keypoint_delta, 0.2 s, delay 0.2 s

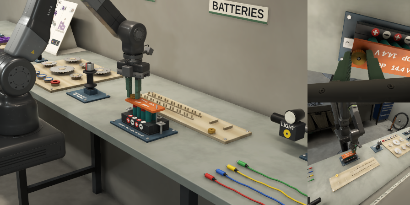R -68 587 1726, 0 100 0, 83 0 -56, 25. Camera 693, 0 34 94, 100 -1 0

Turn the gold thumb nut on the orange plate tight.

R500500500491499513509499488
